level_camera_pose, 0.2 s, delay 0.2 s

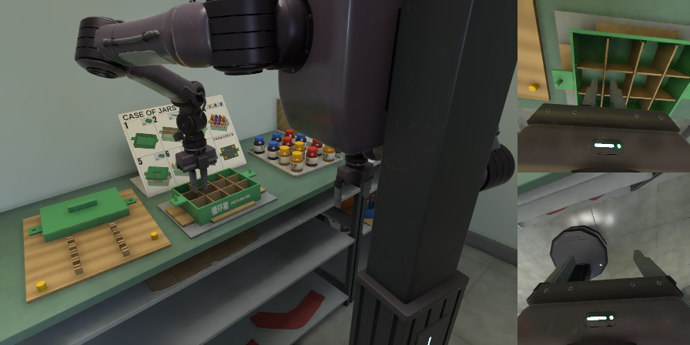R 284 544 912, 0 100 0, 88 0 48, 110. L -198 466 880, -1 100 0, 78 0 63, 22. Base. Camera 1349, -2 43 90, 100 4 0
R571636478500600500588500548110 L451616470499600500578500563022 B500500500

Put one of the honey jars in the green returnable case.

L451603470499600500578500563022
